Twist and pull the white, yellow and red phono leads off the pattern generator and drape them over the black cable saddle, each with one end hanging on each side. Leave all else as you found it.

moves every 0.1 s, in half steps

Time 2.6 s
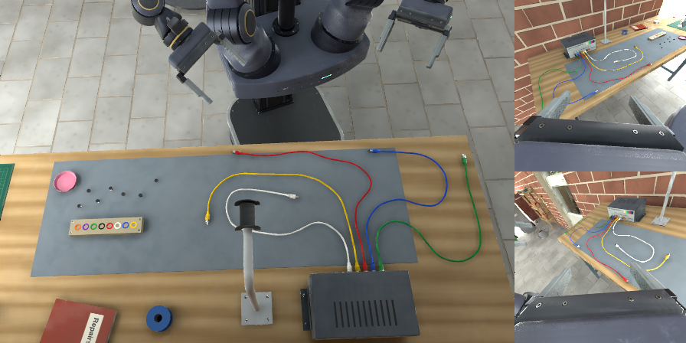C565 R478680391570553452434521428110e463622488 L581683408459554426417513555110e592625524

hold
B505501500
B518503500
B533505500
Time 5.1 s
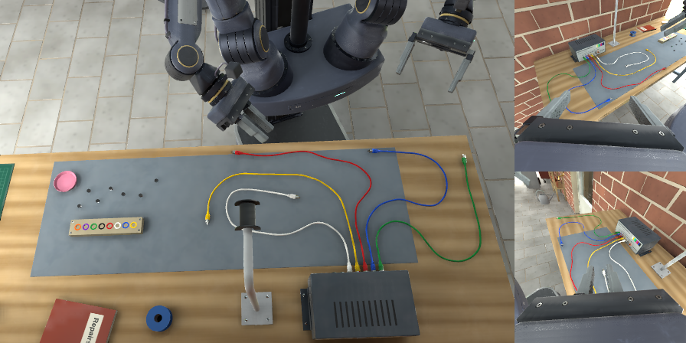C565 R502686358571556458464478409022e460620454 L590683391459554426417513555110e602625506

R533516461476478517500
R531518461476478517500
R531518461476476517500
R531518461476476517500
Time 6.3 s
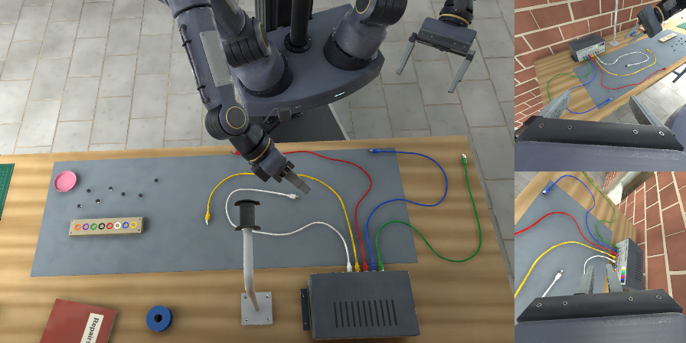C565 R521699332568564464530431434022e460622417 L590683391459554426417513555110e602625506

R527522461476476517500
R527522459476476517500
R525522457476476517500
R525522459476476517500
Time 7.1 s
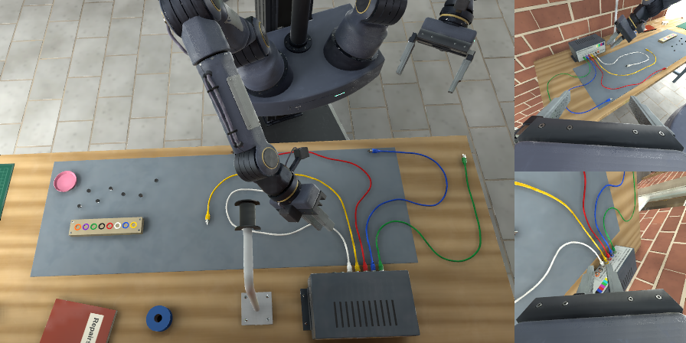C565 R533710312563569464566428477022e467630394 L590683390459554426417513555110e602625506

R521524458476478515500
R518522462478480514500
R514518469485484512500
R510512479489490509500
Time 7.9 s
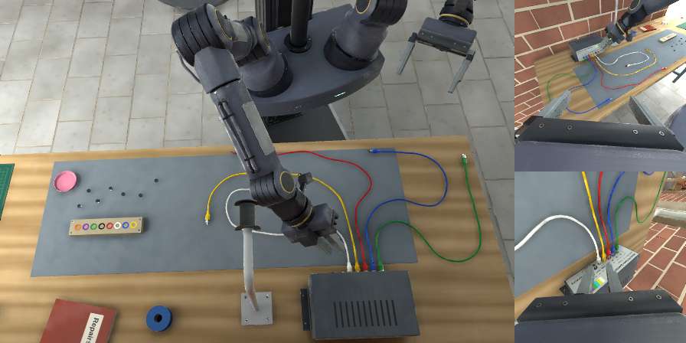C565 R537716302560571462577436502022e471636385 L590683391459554426417513555110e601625507

hold
hold
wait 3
R498496504
hold
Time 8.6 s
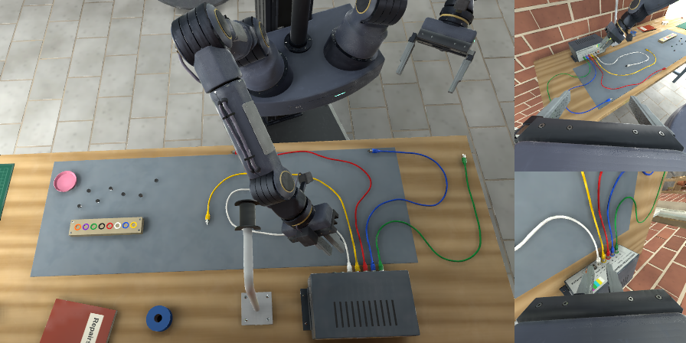C565 R537716302560570462577436502022e471636385 L590683390459554426417513555110e602625507

hold
hold
R517524488
R533546474
R536552470
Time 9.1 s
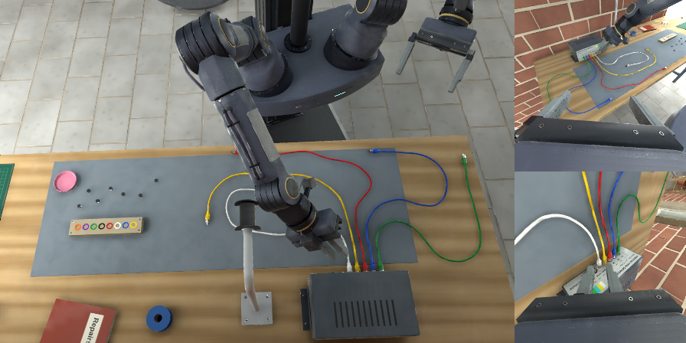C565 R541721299560571463577436502022e473639380 L590683391459554426417513555110e602625507

R529538477
R522526486
R515516492
R509508495
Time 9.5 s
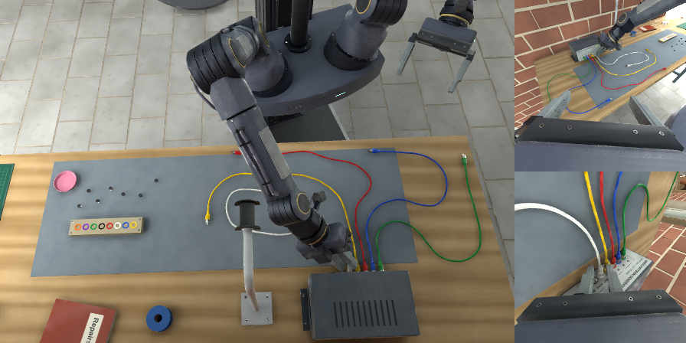C565 R546728295560571463577436502022e477645375 L590683390459554426417513555110e601625507

R504504498
hold
hold
R500498502500500500478
hold
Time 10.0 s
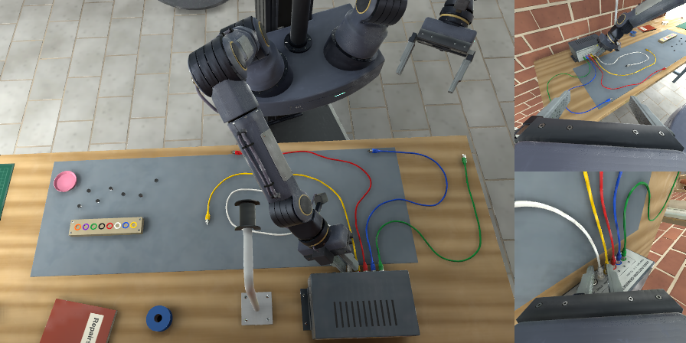C565 R547728295560571462577436502022e477645374 L590683391459554426417513555110e601625507

hold
hold
hold
hold
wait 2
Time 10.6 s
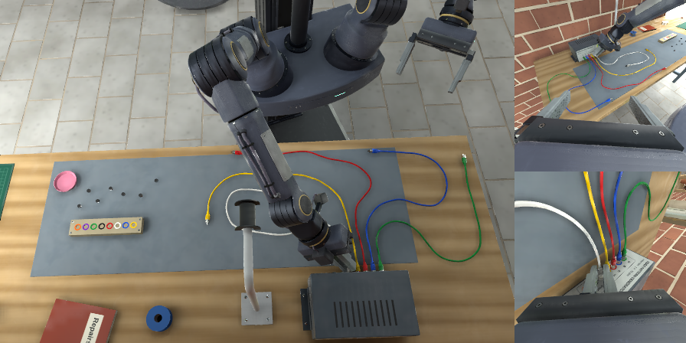C565 R547728295560571462577436502010e477645374 L590683390459554426417513555110e601625507

R500498504501500490500
R501498506500500480500
R501498508501500470500
R501498510502500466500
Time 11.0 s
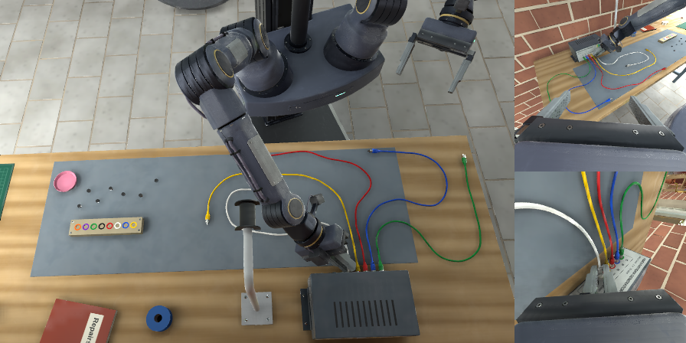C565 R547728295569562462568426502010e469650372 L590683390459554426417512555110e601625507

R501498512502500464500
R500498514504498468500
R500498514503498476500
R500498514502498486500
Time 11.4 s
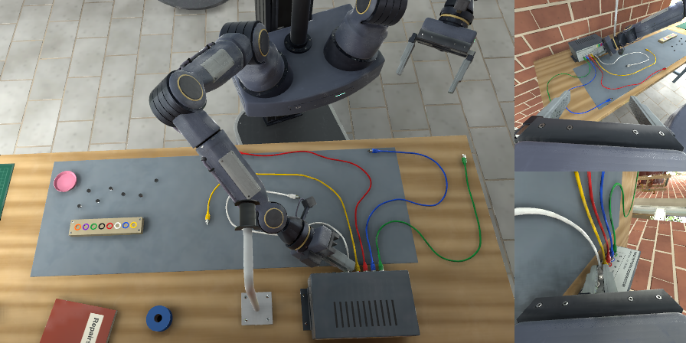C565 R547728295581545462549413501010e454663369 L590683390459554426417512555110e601625507

R500500516501496508500
R500500516501496526500
R502500516502498536500
R500500516502498534500
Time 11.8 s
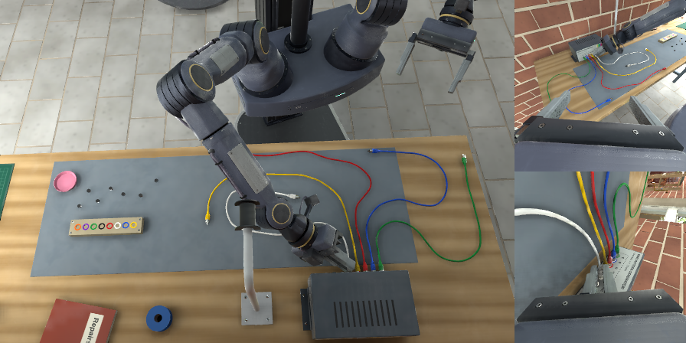C565 R547728295573556461561421501010e462654371 L590683390459554426417513555110e601625507

R500500516500496532500
R500500516502496522500
R500500518501496506500
R500500520503496490500
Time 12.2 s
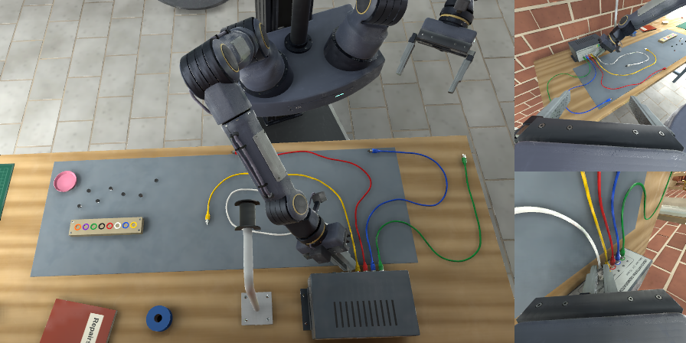C565 R547728296564566461573431502010e473647374 L590683390459554426417512555110e601625507

R502500522505496476500
R502498520503498472500
R499498512500500478500
R498500516499500488500
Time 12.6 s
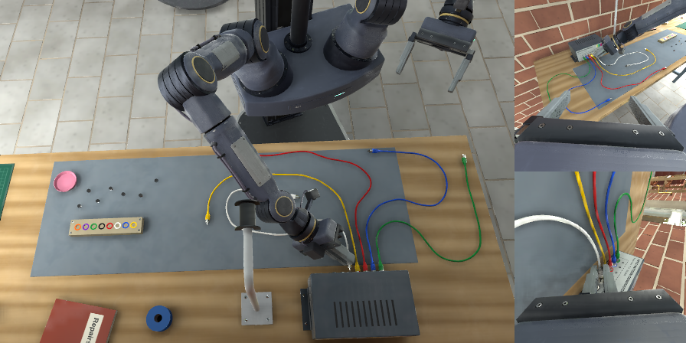C565 R547728299574555463560420501010e461654372 L590683391459554426417513555110e601625507

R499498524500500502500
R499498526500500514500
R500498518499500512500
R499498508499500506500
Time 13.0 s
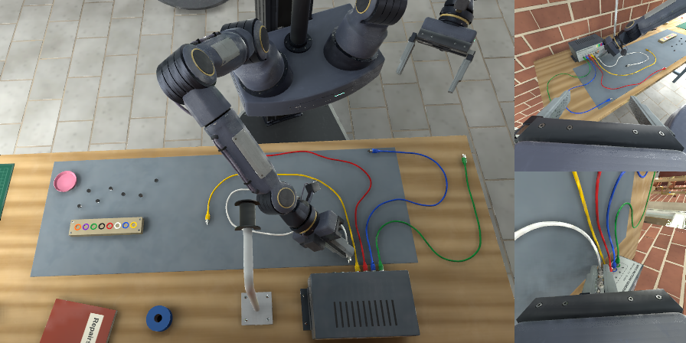C565 R547728304572559462564423501010e462650374 L590683391459554426417513555110e602625507

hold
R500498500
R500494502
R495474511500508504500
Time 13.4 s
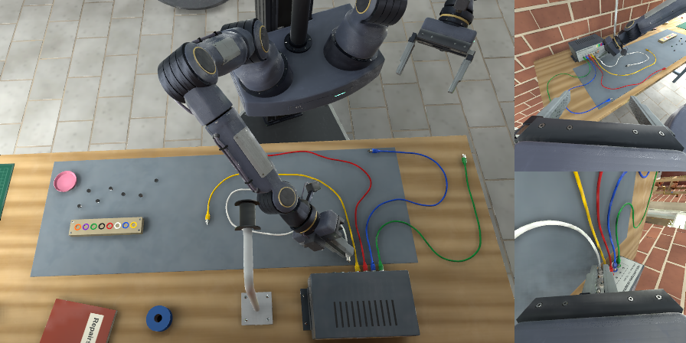C565 R547728303571559463564424501010e462649375 L590683390459554426417513555110e602625507

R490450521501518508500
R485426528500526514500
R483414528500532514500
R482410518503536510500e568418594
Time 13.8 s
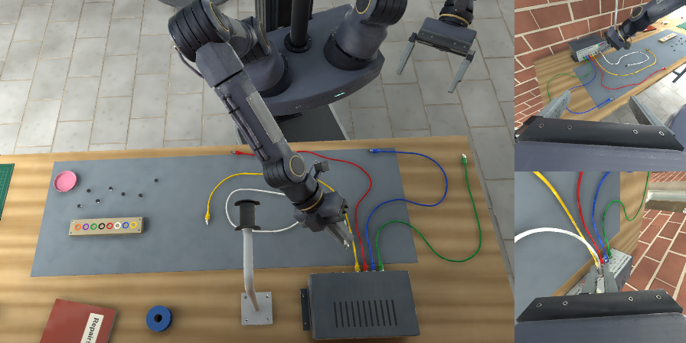C565 R544714308559565451570429489011e472632390 L590683391459554426417513555110e601625507

R483410506505538507500e563438586
R478420496508538505500e558456573
R473424491506538503500
R467426490506538503500
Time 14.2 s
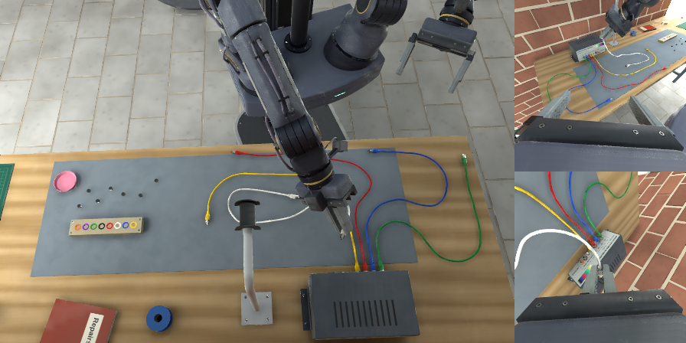C565 R539697308541569441566432467010e483621406 L590683390459554426417512555110e602625506

R463428488504538500500
R459430487504538500500
R457432487506538501500
R457430487504538500500
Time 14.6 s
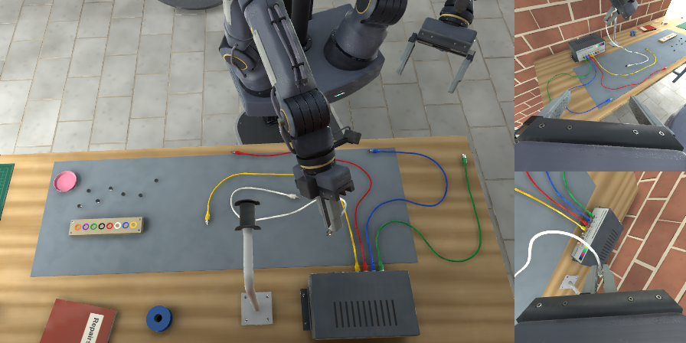C565 R531681306523572434554434447010e491618415 L590683390459554426417513555110e602625506

R455428487504538500500
R455424489504538498500
R459422489506538499500
R459414487506538499500
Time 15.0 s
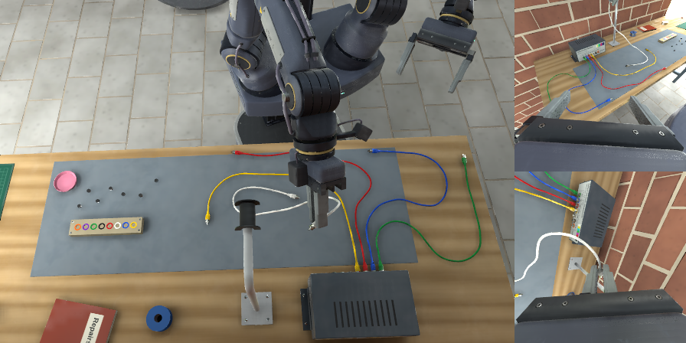C565 R522665303505574433536436432010e498618418 L590683391459554426417513555110e602625506

R459412487506538497500
R455414487507538495500
R451422486507536493500
R439434485505536491500
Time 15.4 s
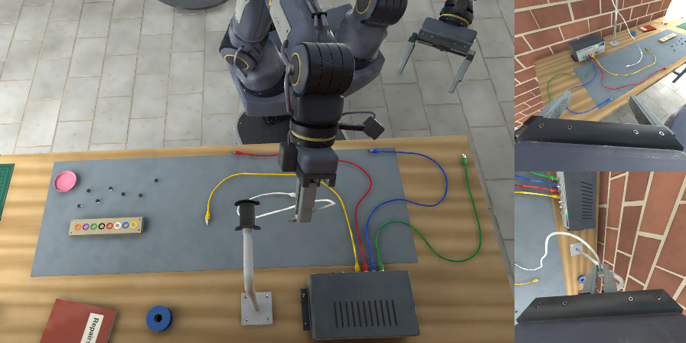C565 R512647300490578438513439422010e504622411 L590683391459554426417513555110e602625507

R427450486505534489500
R412468492508530487500
R400482497506524483500
R396500498502514478500
